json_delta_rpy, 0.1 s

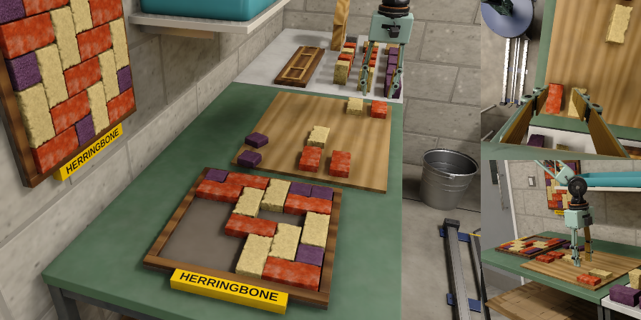R 601 -529 112, 1 2 -100, 100 3 1, 66. Base. Camera 621 846 622, 27 -81 -52, -95 -32 1

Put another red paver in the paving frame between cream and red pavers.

{"arm": {"position": {"x": -4.0, "y": -12.1, "z": -8.3}}}
